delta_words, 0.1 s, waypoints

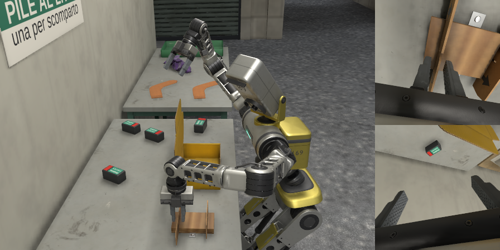R -76 496 1592, -53 77 -37, 57 0 -82, 110. L -63 884 1097, 0 100 0, 100 0 -8, 22. Base. Camera 933, -2 43 90, 100 4 0

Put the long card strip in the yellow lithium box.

R right 0 L right 0 tipaway 0 close 22 B500500500
